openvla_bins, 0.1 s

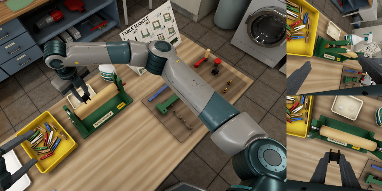R -258 3 796, 5 50 86, 64 -68 36, 28. L -429 202 702, 28 -35 89, 17 -90 -41, 128. Base. Camera 994, -4 -49 -87

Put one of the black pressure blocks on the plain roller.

111 134 129 129 131 134 1 128 128 128 128 128 128 255 128 128 128
